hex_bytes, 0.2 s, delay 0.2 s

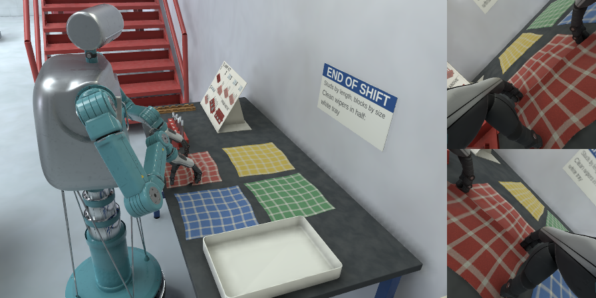R -142 816 1188, -4 100 -2, 95 4 31, 85, tips 15 -4 124, 21 97 125, 4 95 125. L -205 817 1391, -4 100 -1, -95 -4 -30, 85, tips 15 3 124, 21 -97 125, 4 -96 125. Base. Camera 834, 1 49 87, 100 -2 0

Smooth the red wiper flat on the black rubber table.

80E8487D37B97FF7FD1EF8008008008008008008028257FF7F27C37D08348078042228008008008008008007F57E47FA800800800
